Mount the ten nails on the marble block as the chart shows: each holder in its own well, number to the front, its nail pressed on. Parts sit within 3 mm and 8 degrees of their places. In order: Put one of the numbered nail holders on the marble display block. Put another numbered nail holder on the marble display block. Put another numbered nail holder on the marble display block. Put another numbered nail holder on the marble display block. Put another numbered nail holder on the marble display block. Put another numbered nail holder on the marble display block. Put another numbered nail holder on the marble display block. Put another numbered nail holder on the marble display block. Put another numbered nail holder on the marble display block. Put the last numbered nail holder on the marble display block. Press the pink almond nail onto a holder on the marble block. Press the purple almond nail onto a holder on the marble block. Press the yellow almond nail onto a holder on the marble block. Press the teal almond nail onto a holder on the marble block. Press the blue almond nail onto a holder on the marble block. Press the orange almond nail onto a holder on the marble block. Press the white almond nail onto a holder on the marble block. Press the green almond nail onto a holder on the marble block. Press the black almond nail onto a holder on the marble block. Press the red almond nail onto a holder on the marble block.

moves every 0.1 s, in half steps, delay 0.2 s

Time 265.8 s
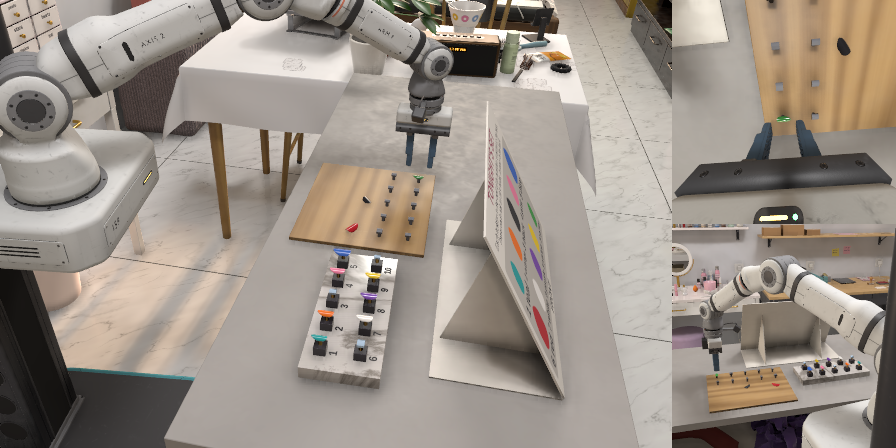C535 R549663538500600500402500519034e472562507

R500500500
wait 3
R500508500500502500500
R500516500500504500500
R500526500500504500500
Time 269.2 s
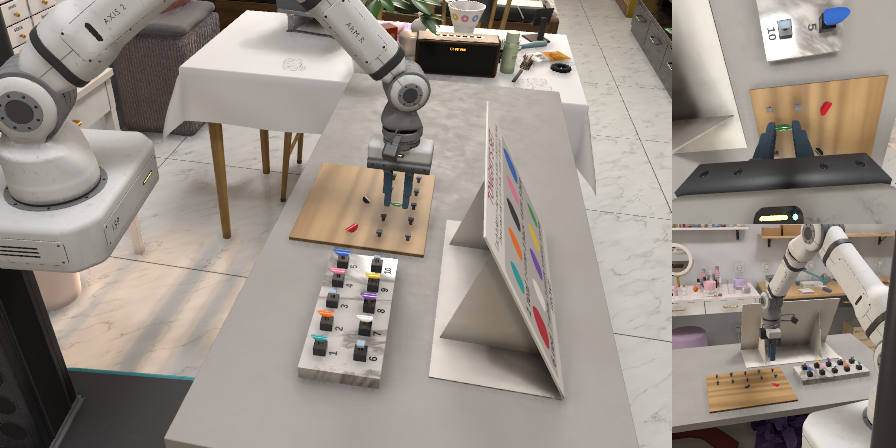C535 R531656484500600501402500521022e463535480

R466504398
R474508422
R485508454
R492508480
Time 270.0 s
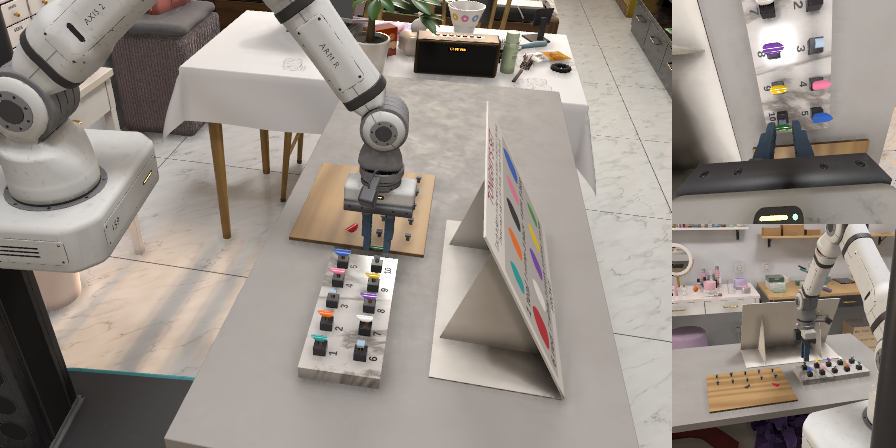C535 R522658456500600500402500520022e460530463

hold
hold
hold
R500506500
R500514500
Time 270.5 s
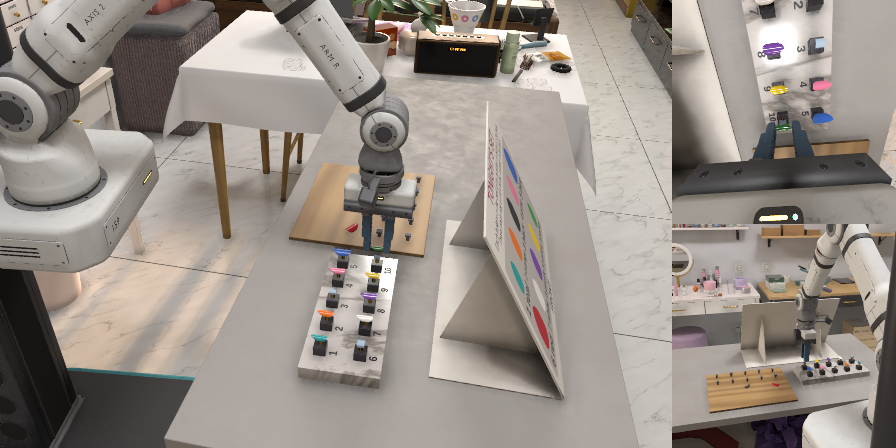C535 R522659456500600500402500520022e460531463

R500520500
R500518500
R499516502
R500516500
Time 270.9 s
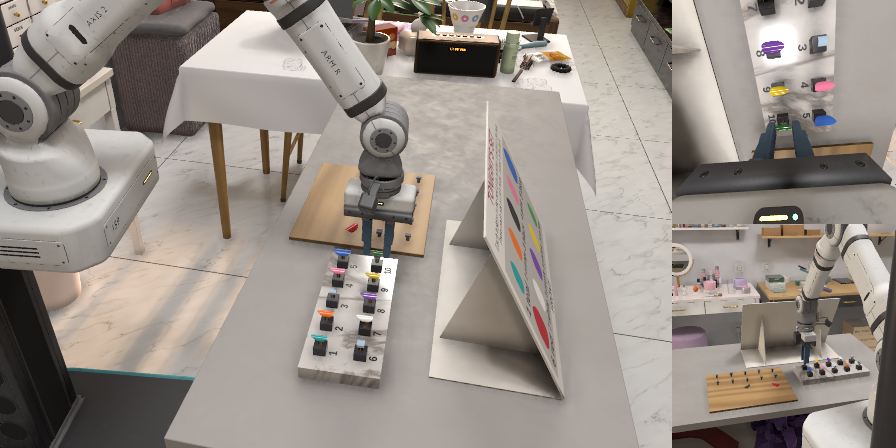C535 R522661456500600500402500520022e461532463

R500514500
R500516500
R500522500
R500526500
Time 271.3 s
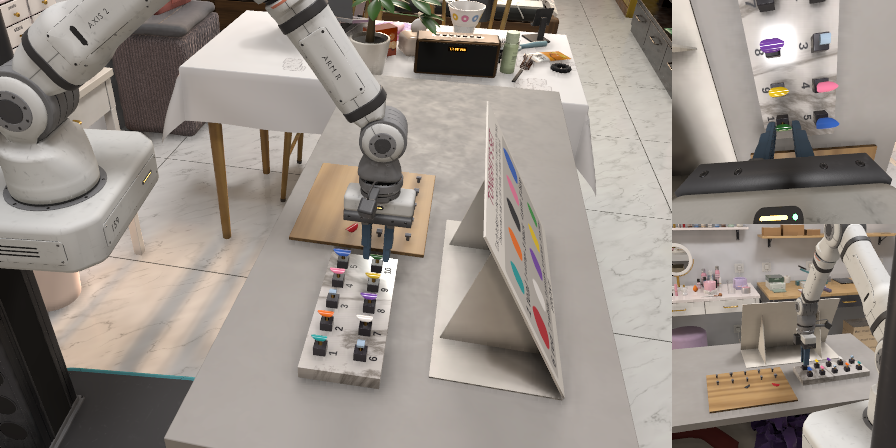C535 R522663456500600500402500520022e462533463

hold
hold
hold
R497512501
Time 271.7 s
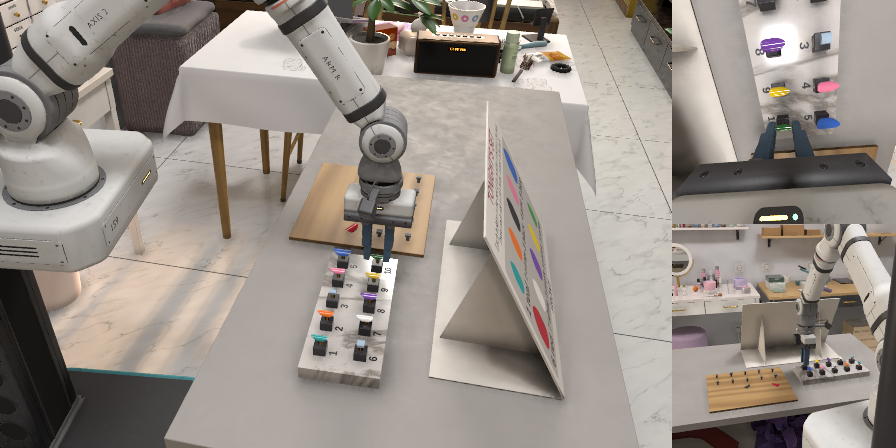C535 R522663456501600500402501520023e463534463

R497502501501500503510
R500500500
R500500500500500500500
hold
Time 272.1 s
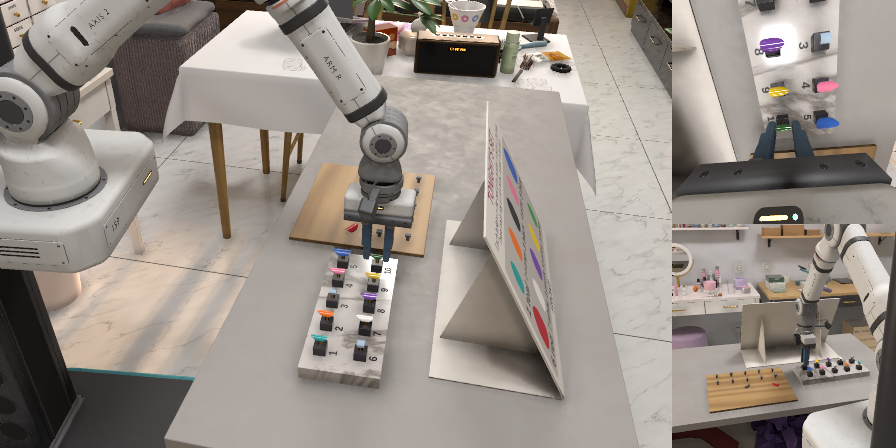C535 R522663456500600500402500520022e462533463

hold
hold
R500490500
R499482506500502500500
R498470535500504500500
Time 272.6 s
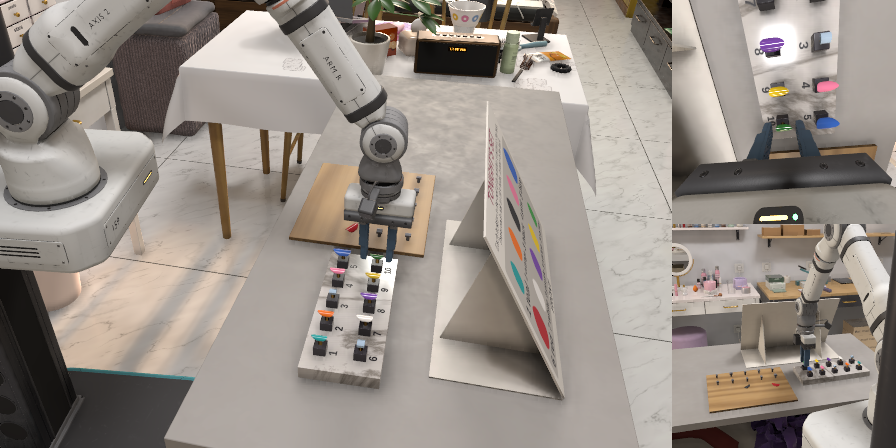C535 R522663456500600500402500520032e462533463

R497464568500508500505
R497470599500524500500
R496484614500538500500
R496496623500550500500
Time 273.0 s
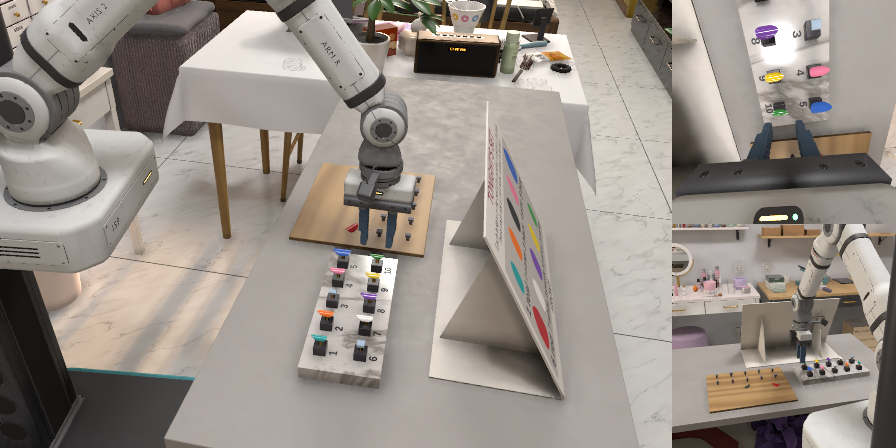C535 R522658463500600500403500523032e460530467

R498498624502554501500
R498500624502556501500
R498506624502556501500
R499518618500556500500
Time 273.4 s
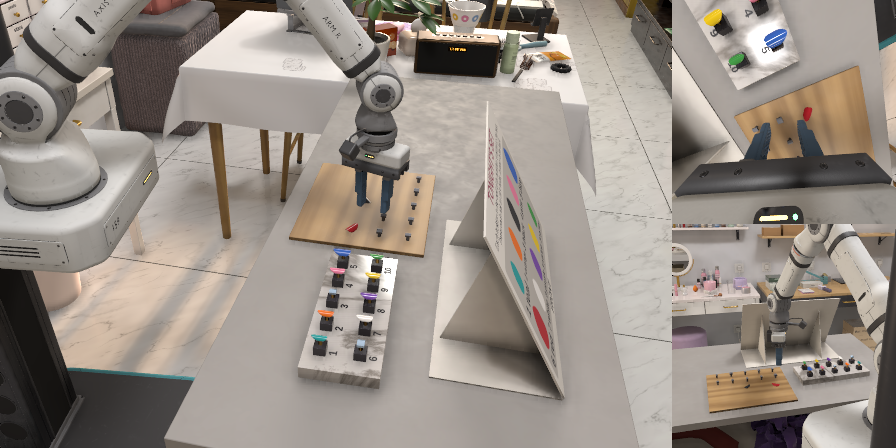C535 R521656488500600500415500552037e458529480

R498530606500554500500
R498540575503546499500
R499546542503536499500
R499536515502522501500
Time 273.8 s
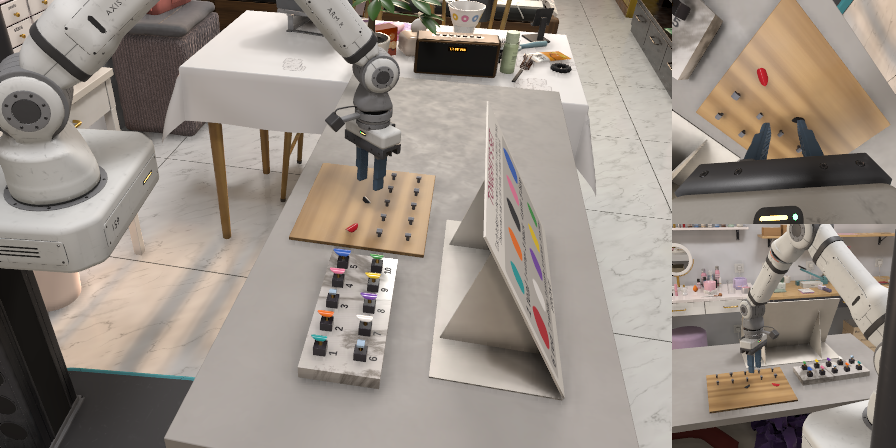C535 R521659512500600499441501581037e459533494

R500520504500510500500
R500508500
hold
hold
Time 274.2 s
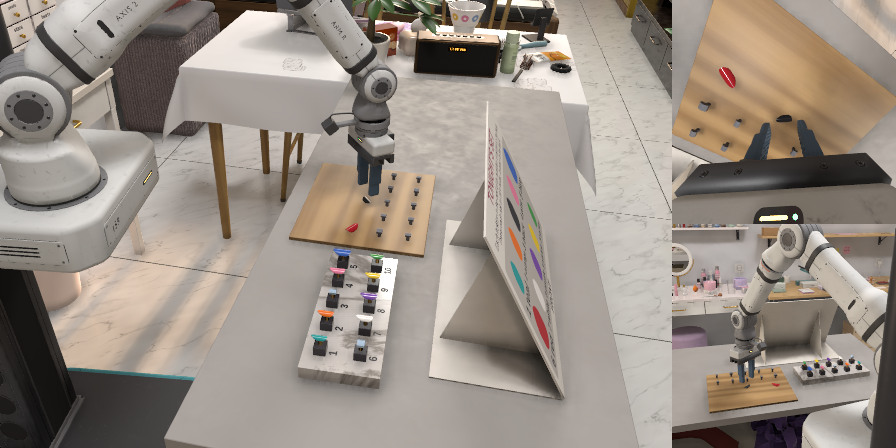C535 R521666517500600500457500590037e462538497

R500500500
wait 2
R500508500
R500516500500498500500
R500526500
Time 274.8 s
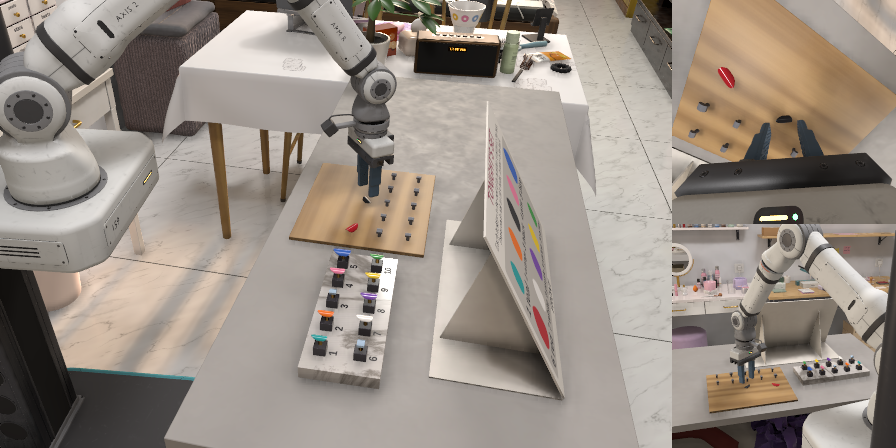C535 R521667517500600500457500590037e462538498

R500528500
R500524500
R500516500
hold
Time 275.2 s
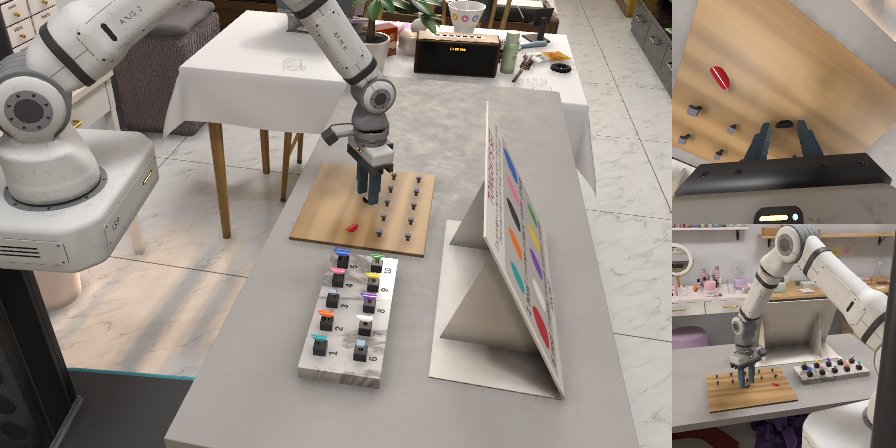C535 R521672517500600500456500590037e464541498

hold
hold
R500500500500500500479
hold
hold
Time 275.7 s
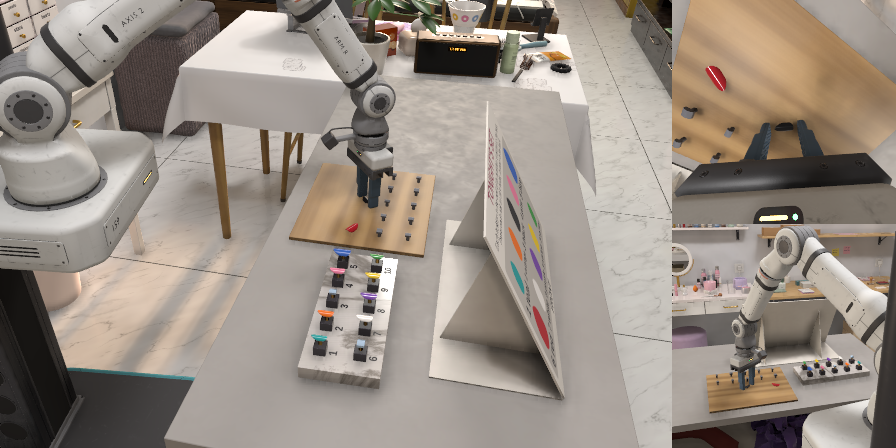C535 R521674517500600500456500590037e465543498

R500498500
hold
hold
hold
hold
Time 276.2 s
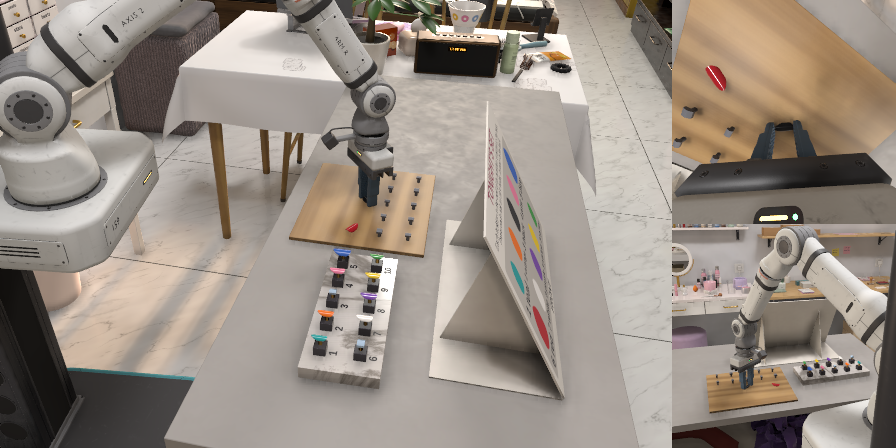C535 R521674517500600500456500590026e465543498

R500492500
R498478499
R497448492500504500500
R494424477500514500500
R488422443500540500500
R479440409500566500500
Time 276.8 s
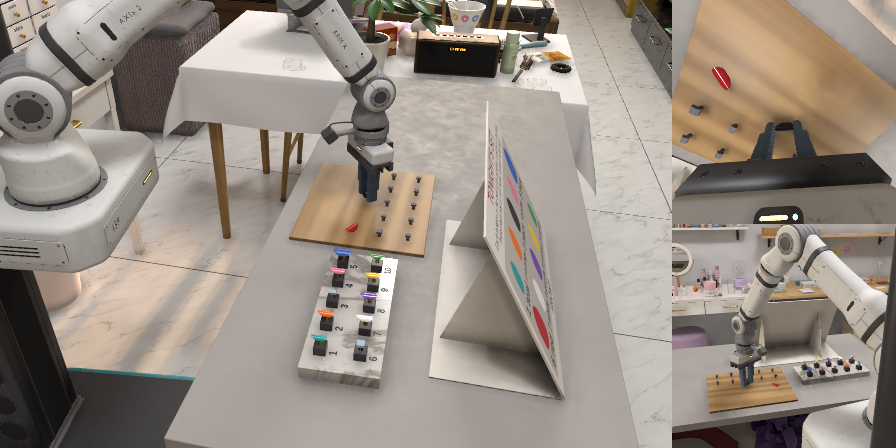C535 R521669517500600500457500590026e463539498

R475466385500582500500
R472484377500588500500
R473496375499592502500
R473500375499594502500
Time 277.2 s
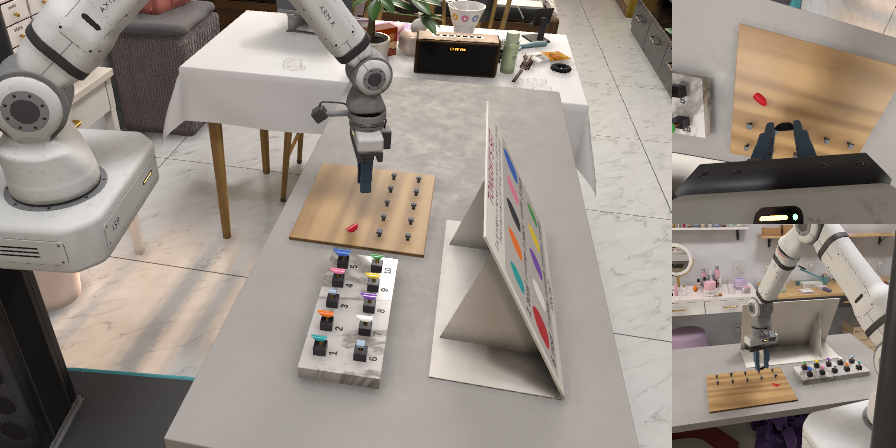C535 R517656500500600500496500600026e456528487

R473500375500592500500
R473500375500592500500
R473500375500592500500
R473500375499592502500
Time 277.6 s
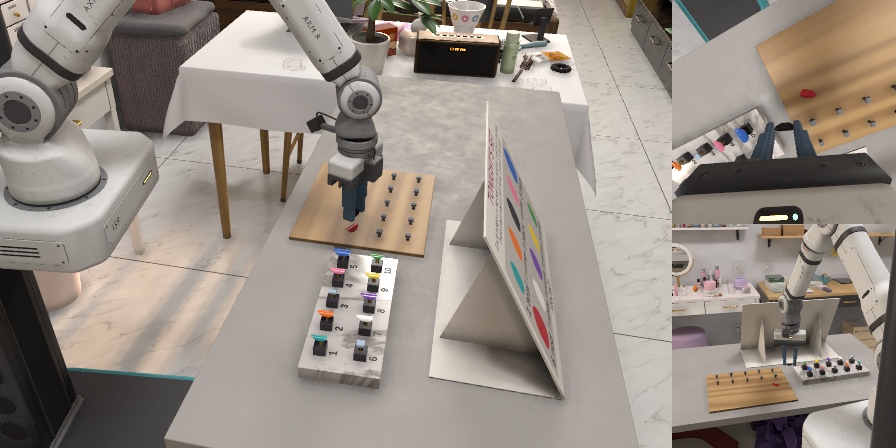C535 R512656475500600500558500581026e454524473

R473502379498592499500
R474502386498590499500
R480506407500576500500
R486506430499560502500
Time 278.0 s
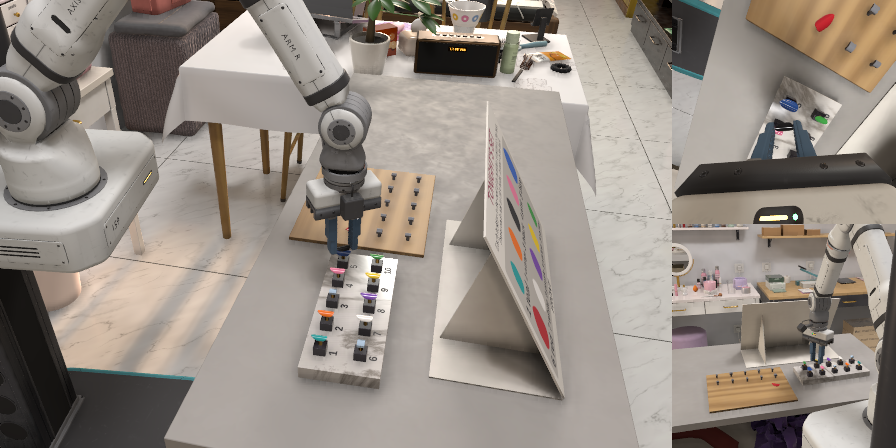C535 R506656449500600501596500528026e451522459

R491508460499536502500
R496506482
R498506495498502499500
hold
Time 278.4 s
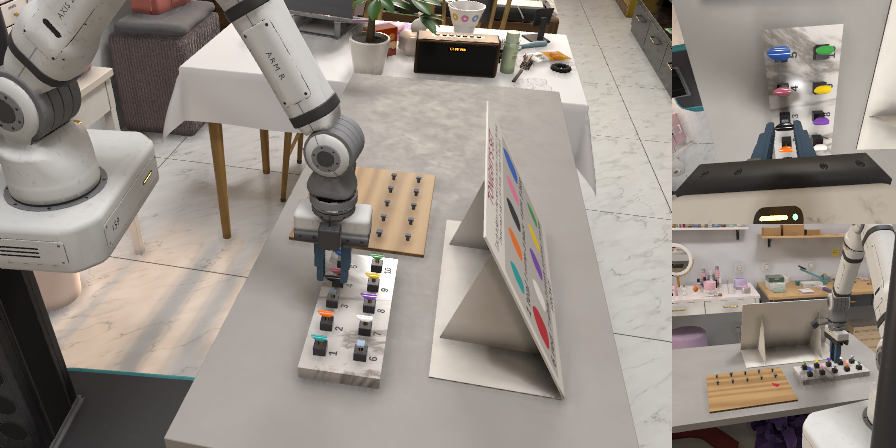C535 R503657434500600500599500484026e450523451

R499502502500500500500
hold
hold
hold
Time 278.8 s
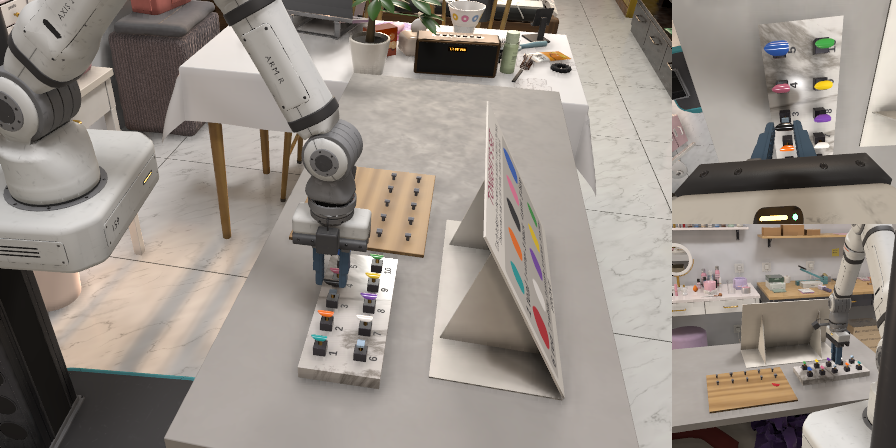C535 R503658433500600500599500483026e450524450

R500506500
R500514500
R500520500
R500518500
R500516500
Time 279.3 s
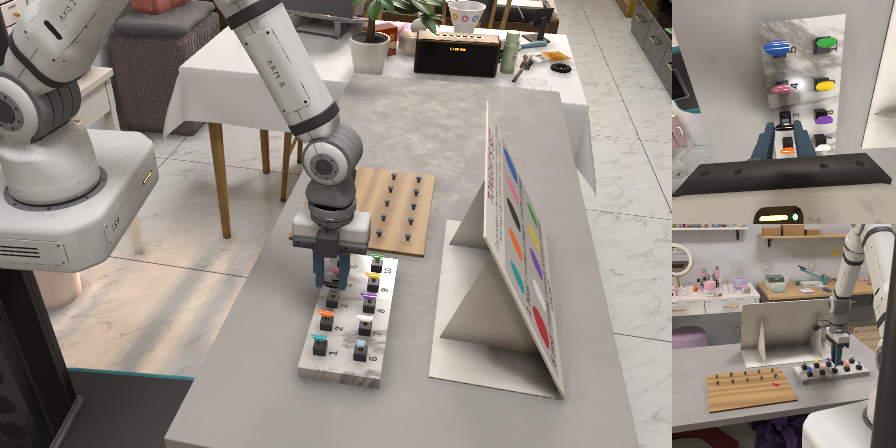C535 R503660433500600500599500483026e451525450

R500514500
R500514500
R500518500
R500522500
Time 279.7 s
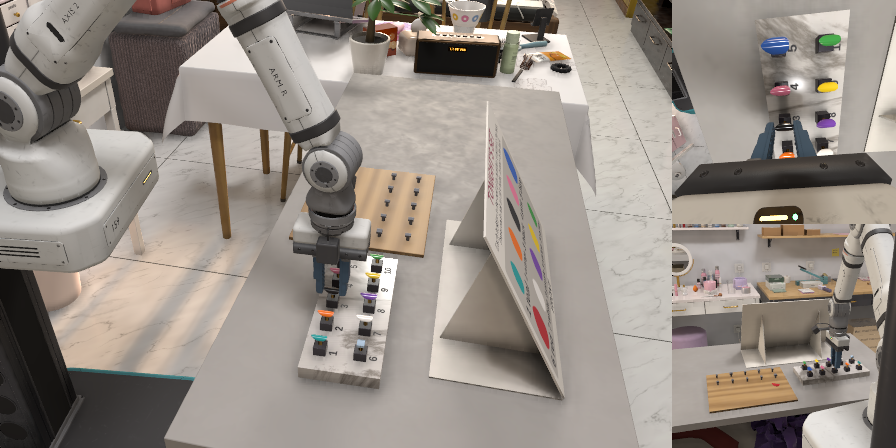C535 R503662433500600500599500483026e453526449

R500526500
hold
hold
hold
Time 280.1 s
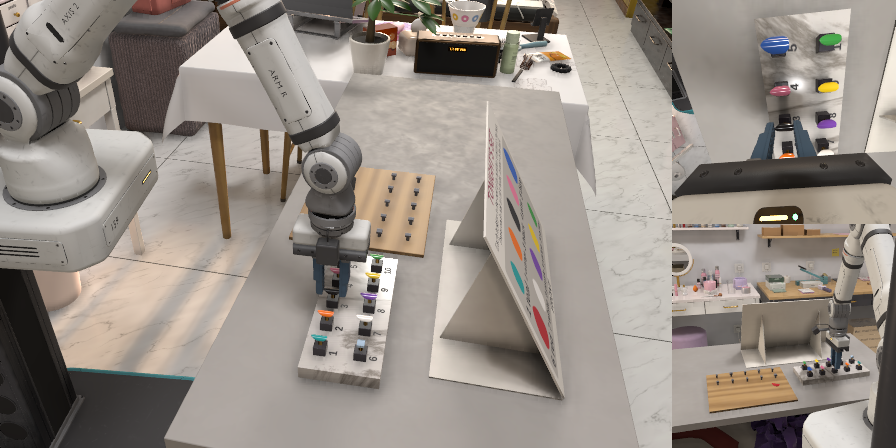C535 R503663433500600500599500483026e454527449

R499512502
R499502502500502500510
R500500500500502500509
hold
hold
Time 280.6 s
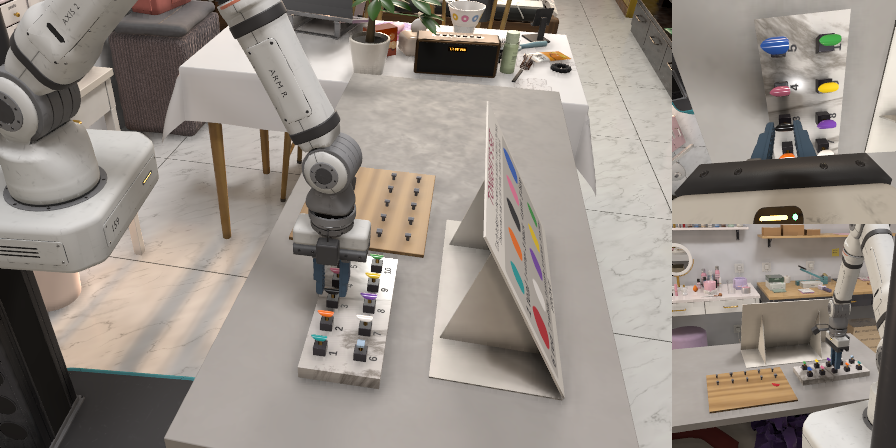C535 R503663433500600500599500483026e453527449

hold
hold
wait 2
R499492502
R499482506500498500500
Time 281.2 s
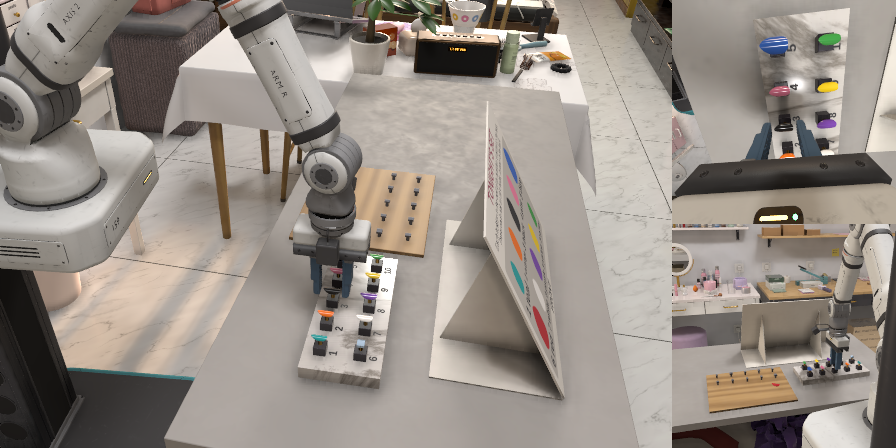C535 R503663433500600500598500482035e453527449

R504470533500496500500
R510466565500490500506
R516472598500474500500
R520484613500458500500
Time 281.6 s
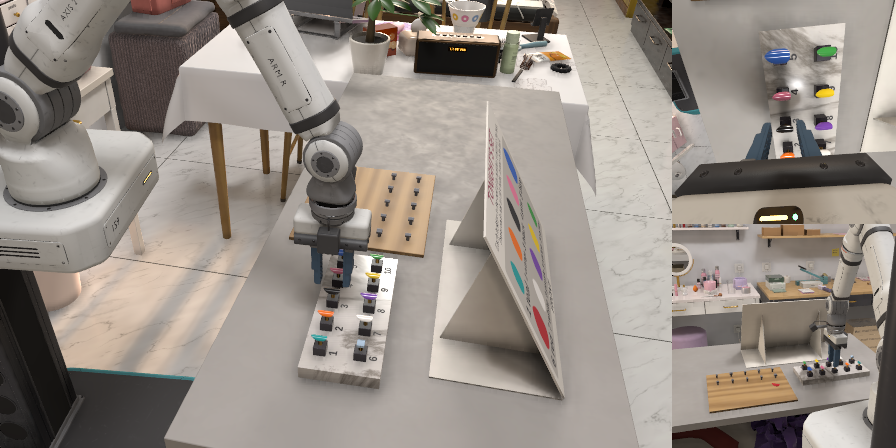C535 R503659438500600500599500484035e452525451

R519494619502448501500
R520498620502442501500
R520502620500440500500
R520506620500440500500
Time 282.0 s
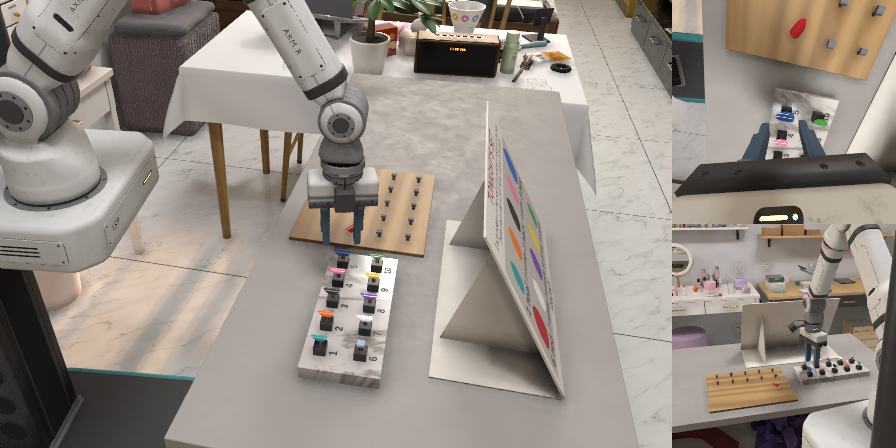C535 R507656461500600500599500515041e451522464

R517516614500440500500
R516528602502442501500
R511542572502450501500
R506546541500462500500
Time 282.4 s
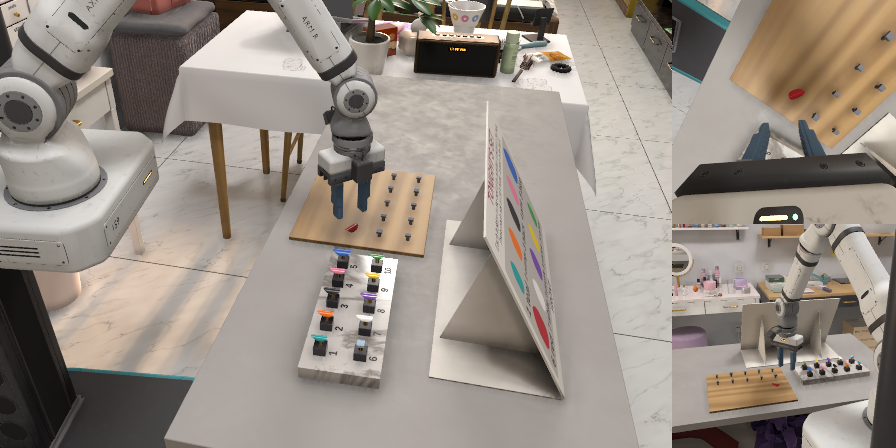C535 R511658484500600499584500555041e454525477

R504536515501478498500
R503518504
R500508500
R498504499500500500500
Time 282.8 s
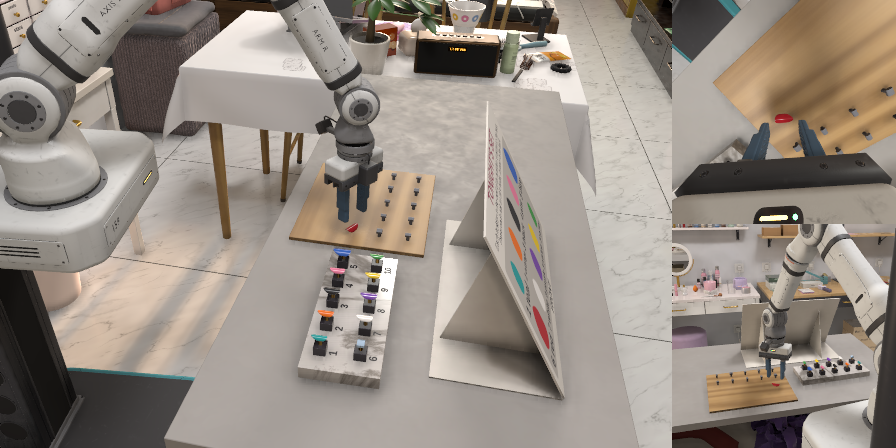C535 R512666492500600500569501573041e459531484

hold
hold
hold
R500508500500498500500
R500516500
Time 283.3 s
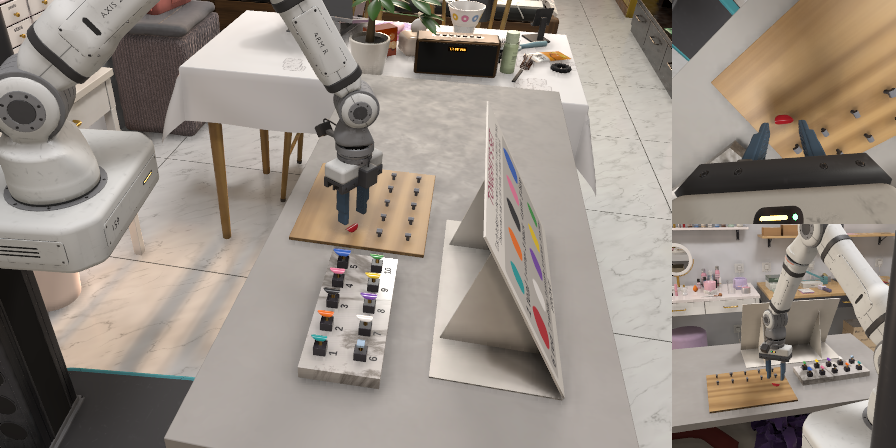C535 R512667492500600500568500573041e460531484

R500526500
R499528502
R499524502
R500516500
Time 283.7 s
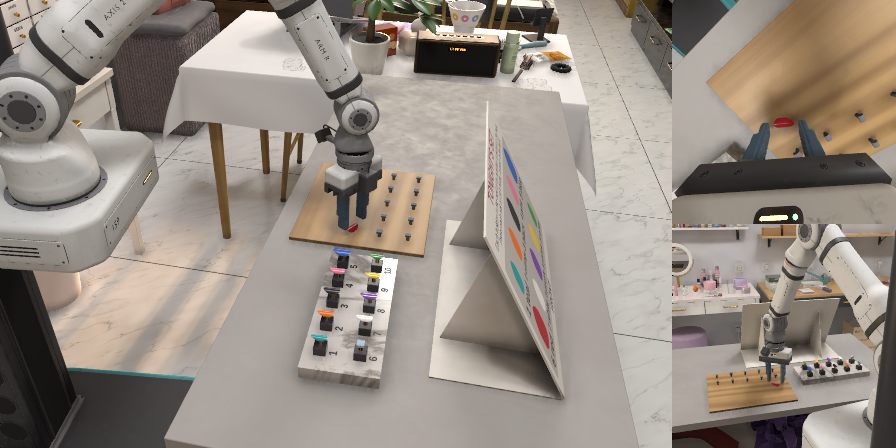C535 R512670492500600500567500574041e462533484

R500508500
hold
hold
R498500499500500500479
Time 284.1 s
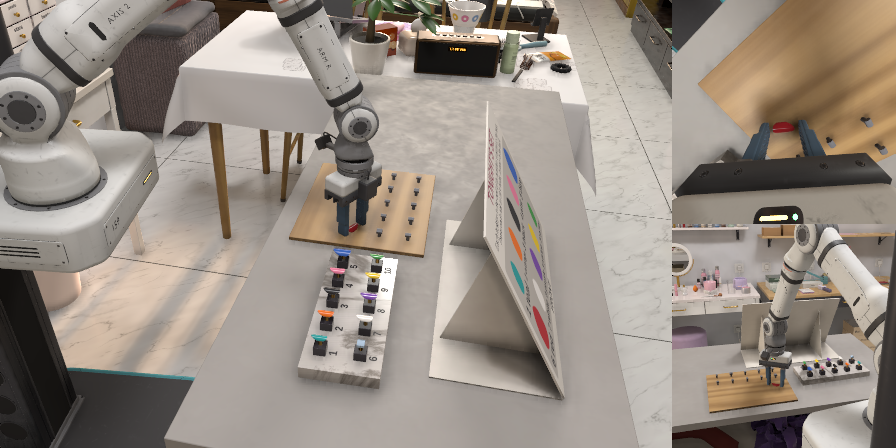C535 R512674492500600500568500574041e463536484

hold
hold
R500498500
hold
hold
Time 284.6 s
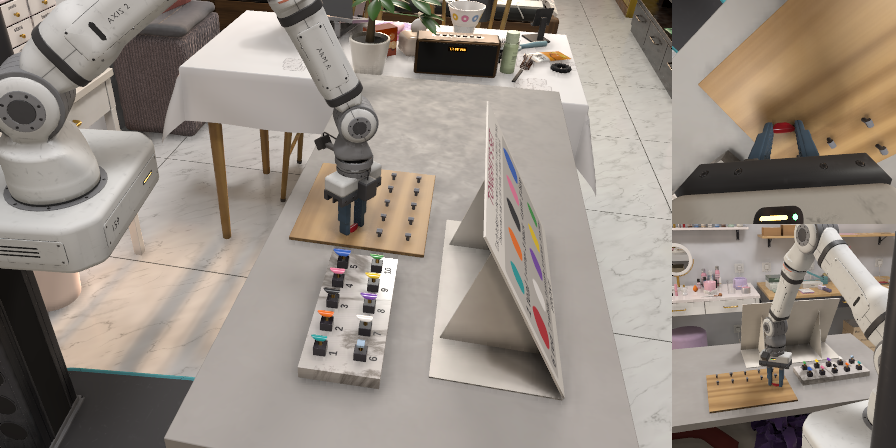C535 R512674492500600500568500574030e463536484

R500500500
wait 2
R500490500
R501476498500498500500
R500446491500494500500
R498424477500486500500
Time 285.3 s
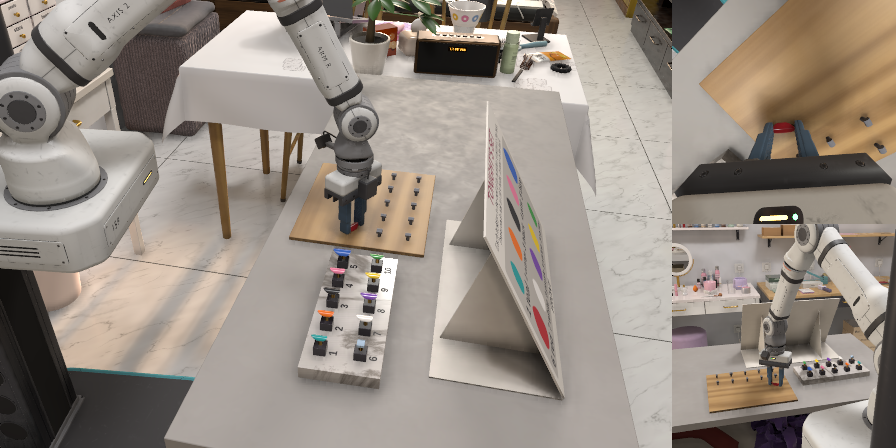C535 R512672492500600500567500574030e463535484

R499424439500462500500
R499442403500438500500
R502466380500420500500
R501484373500412500500
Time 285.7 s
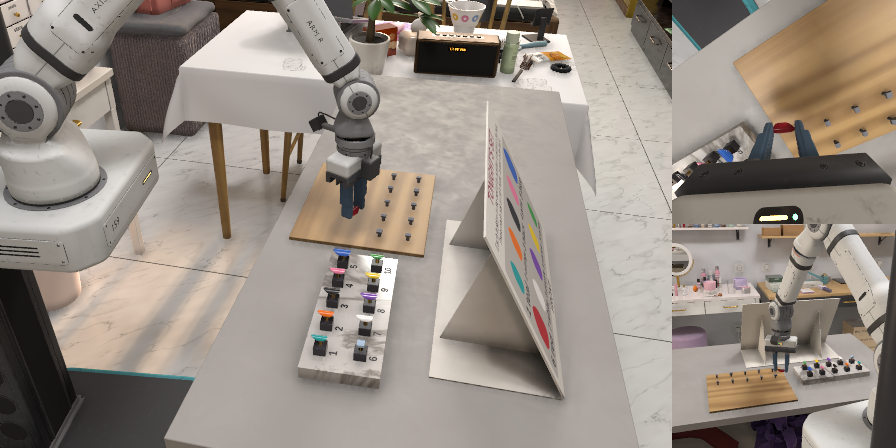C535 R512659484500600500552500585030e456527480

R500496370497410501500
R501500369497410501500
R501500369498408499500
R501500369498408499500
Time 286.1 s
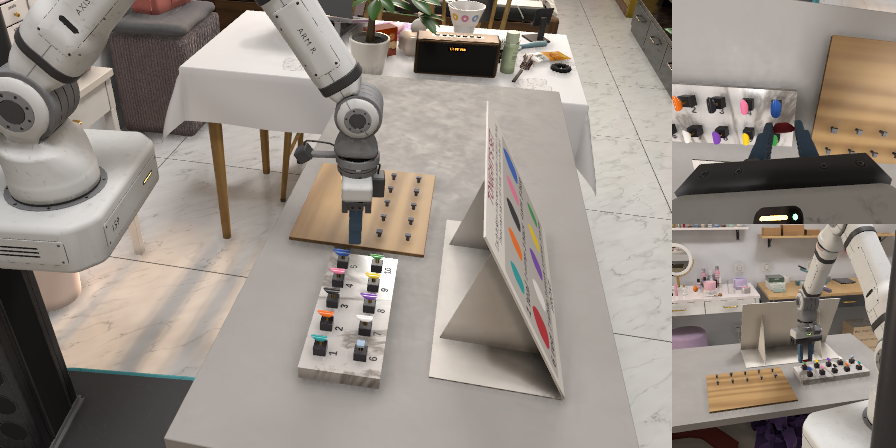C535 R513656458500600501494499600030e454524466

R501500369498408499500
R502502371498408499500
R500502375498408499500
R500502384497412501500
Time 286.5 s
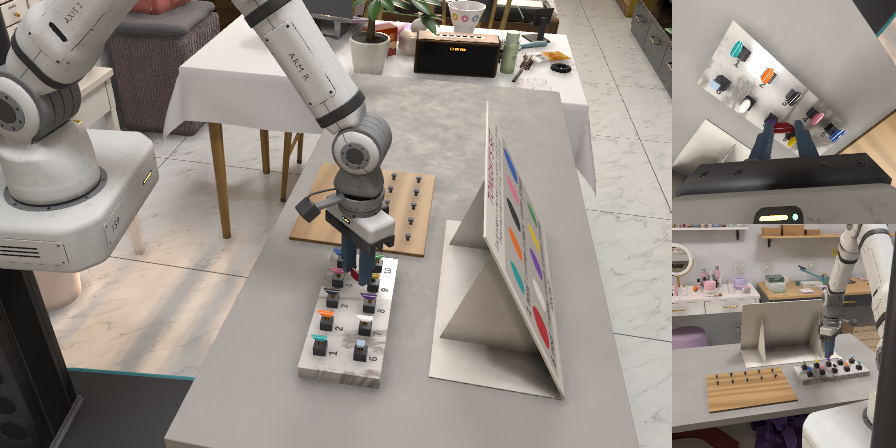C535 R513656431500600501435499576030e454527451

R501504404497424501500
R500508428498440499500
R499508457500464500500
R499508479500484500500
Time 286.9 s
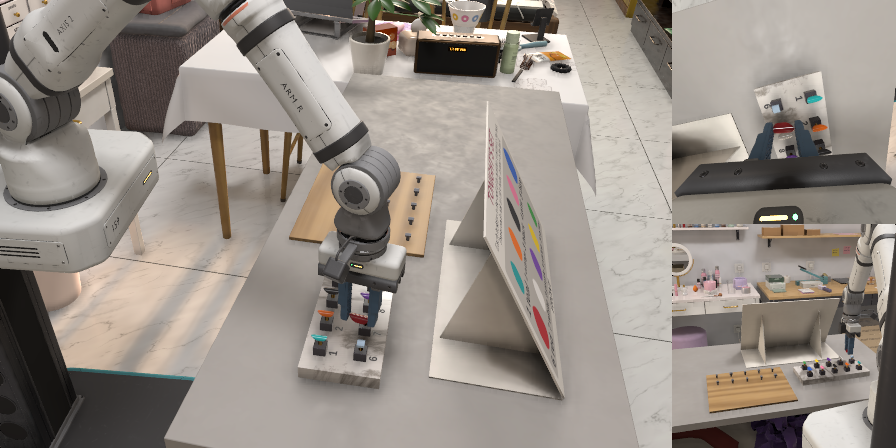C535 R513656411500600500405500533030e454531439

hold
R502502501
R500500500
hold
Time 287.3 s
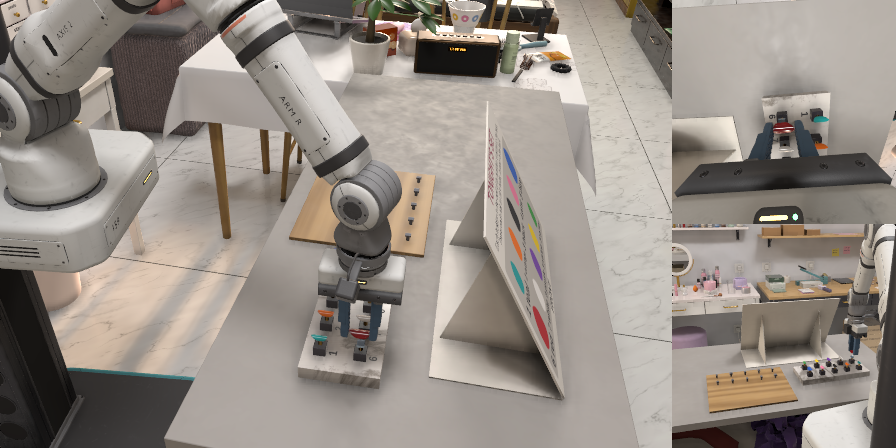C535 R513658405500600500401500516030e454534435

R500500500
hold
R500502500
R500508500
R500514500500502500500
R500518500
R500518500
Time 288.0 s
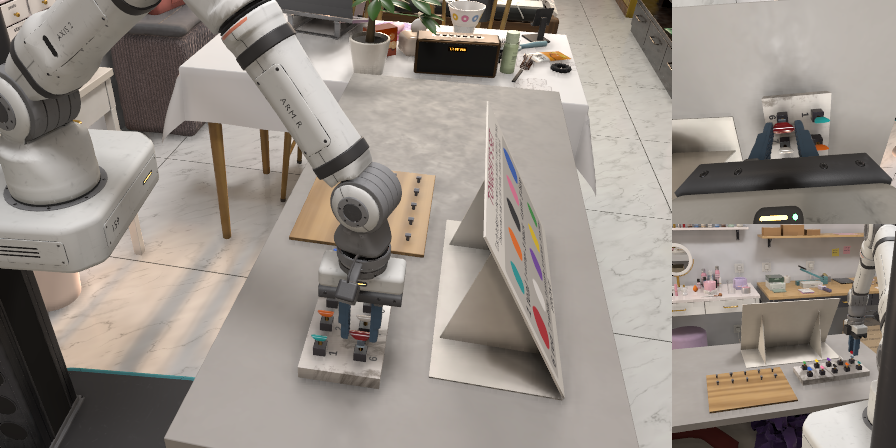C535 R513659405500600500401500517030e455534435

R500516500
R500516500
R500516500
R500520500
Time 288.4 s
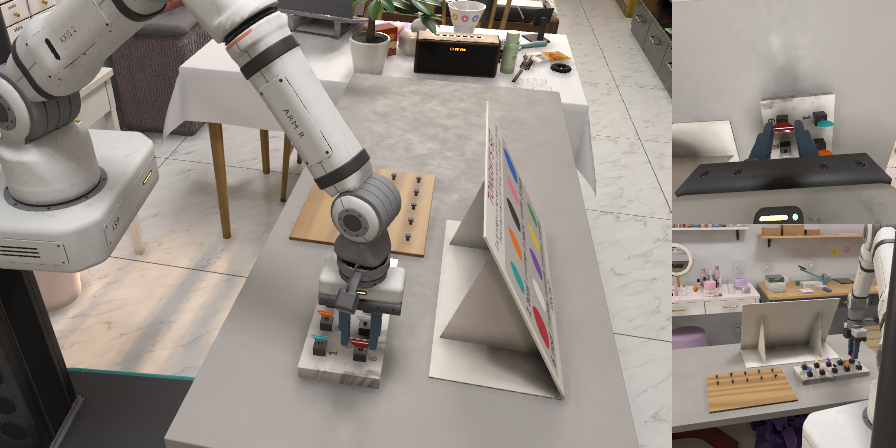C535 R513663405500600500402500517030e456536434

R500524500
R498528499
R498530499
hold
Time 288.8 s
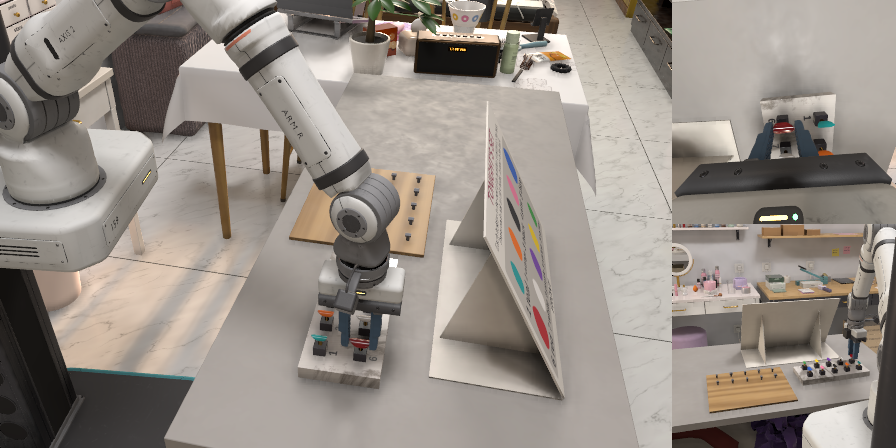C535 R513663405500600500402500517030e456537434

hold
R499514502
R499502502499500502510
R499500502500500500509
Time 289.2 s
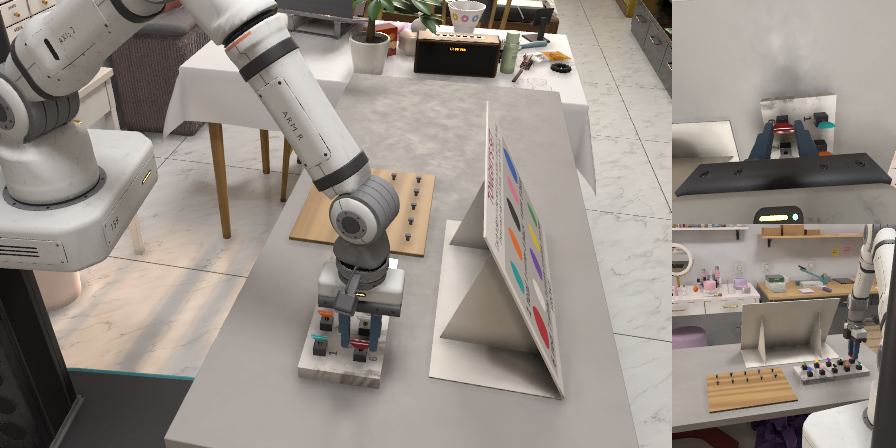C535 R513663405501600500402500517030e457537434

R498500499500500500500
R498500499
hold
hold
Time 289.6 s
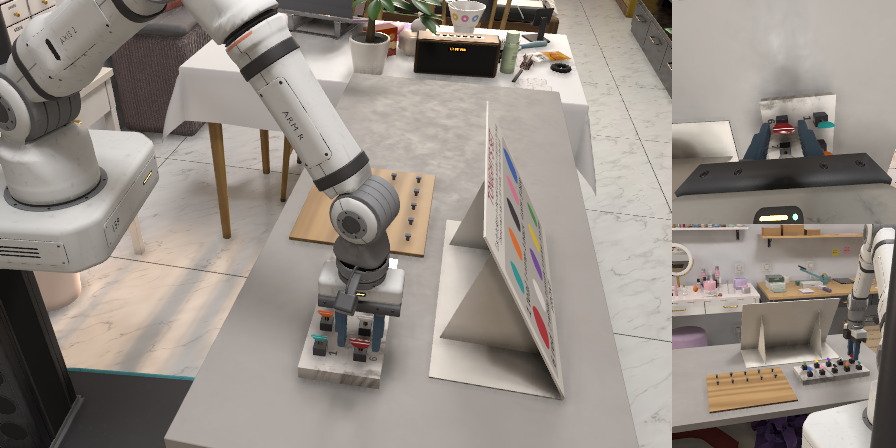C535 R513663405500600500401500517039e456537434

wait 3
R500490500
R497478501
R492448503
R483424507500500500521
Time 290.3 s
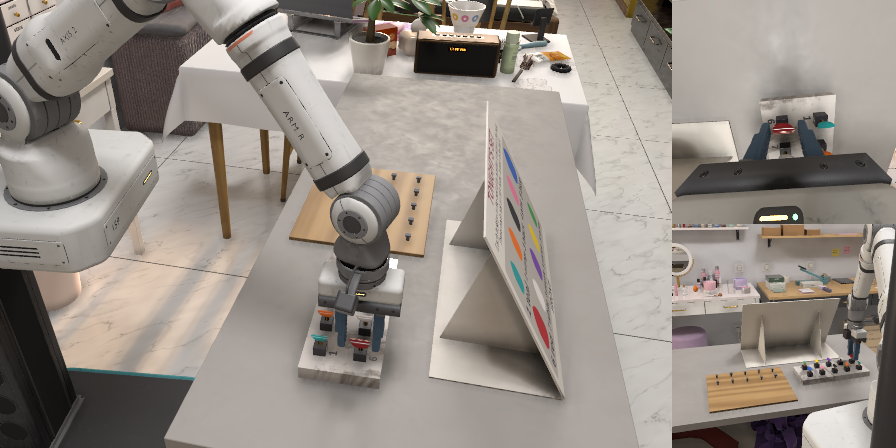C535 R513663405500600500401500517039e456536435

R460410518
R436412530
R417422541
R406436545
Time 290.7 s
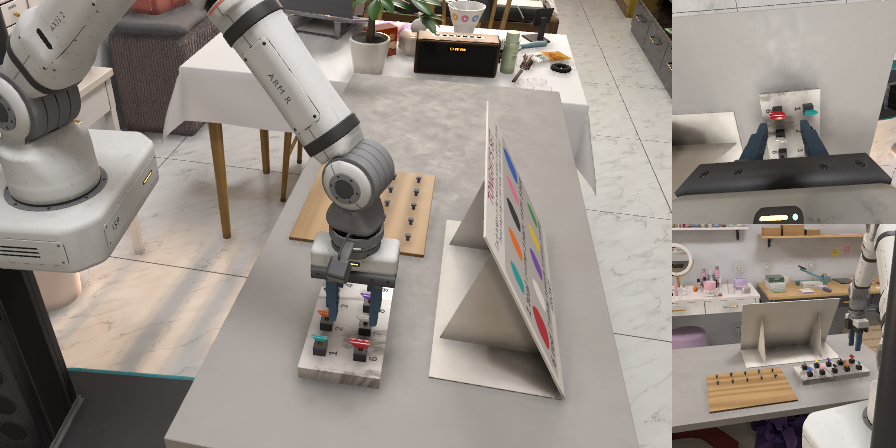C535 R509649407500600500402500517050e449527438

R403452545
R406462545
R420472538
R438480529
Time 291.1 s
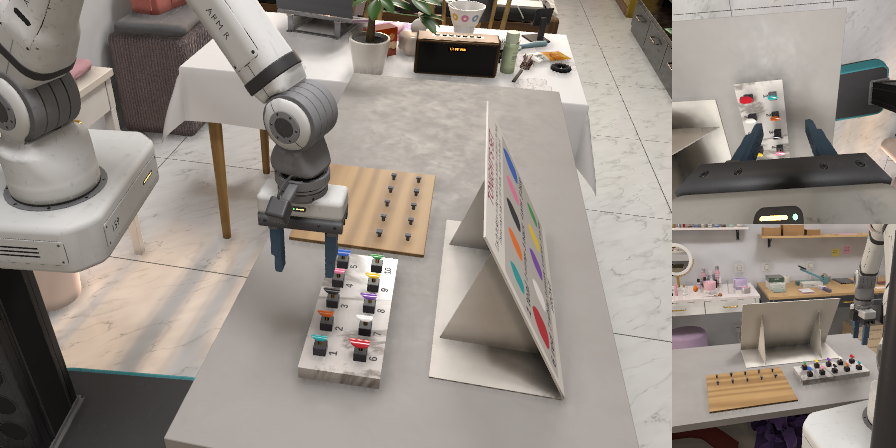C535 R491635415500600500402500517060e432512447

R462490517
R482496509
R494498504
R497498501
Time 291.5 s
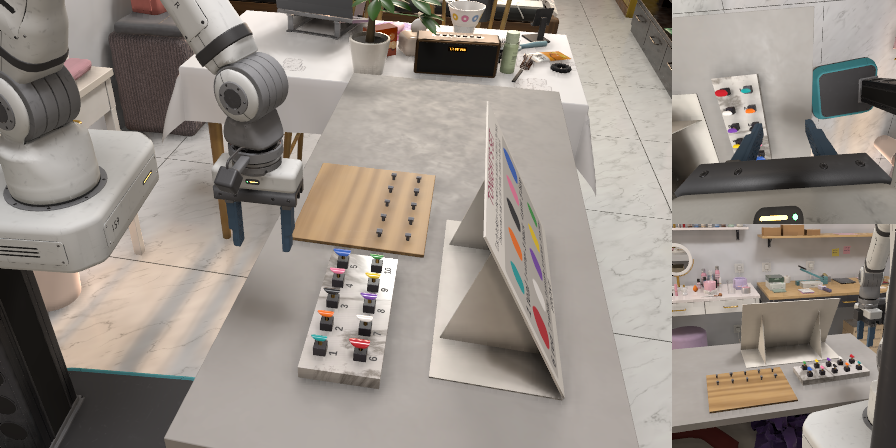C535 R478631422500600500402500517060e421505452

hold
hold
hold
hold
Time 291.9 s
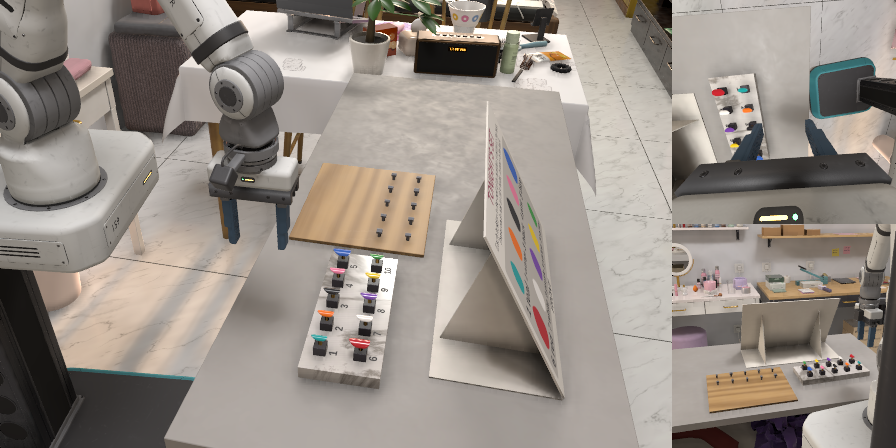C535 R477631422500600500402500517060e420505453

hold
hold
hold
hold
